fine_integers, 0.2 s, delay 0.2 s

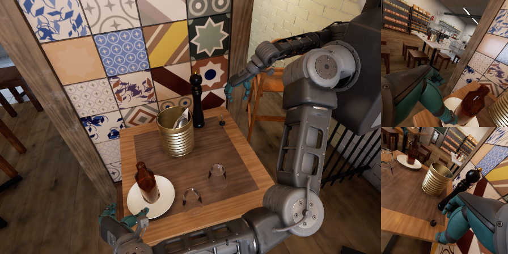R 380 228 166, -1 0 -100, 36 93 -1, 48, tips 15 15 124, 21 78 125, 4 78 125, -13 79 122. L 45 782 173, 70 -40 -59, -49 -87 0, 84, tips 15 3 125, 21 -96 126, 4 -96 125, -12 -97 122. Base. Camera -319 692 764, 70 -23 -68, -37 -93 -7
38033,22791,16560,-5753,-30837,86,4809,1499,1511,12450,2081,7822,12520,360,7817,12540,-1270,7926,12175,4510,78178,17267,25302,-6658,12814,8419,1539,287,12485,2081,-9635,12561,361,-9629,12500,-1215,-9692,12199,0,0,0

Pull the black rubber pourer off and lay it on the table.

done
